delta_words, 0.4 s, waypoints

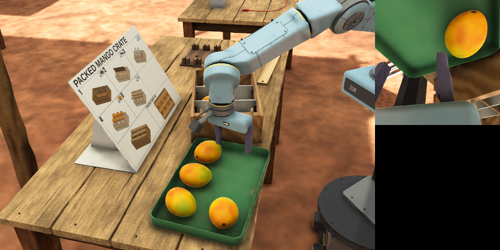R 61 612 871, -1 100 0, -84 -1 54, 72. Camera 708, -2 54 84, 100 4 0

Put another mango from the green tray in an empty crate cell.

R left 73 up 3 away 43 tipnear 1 cw 10
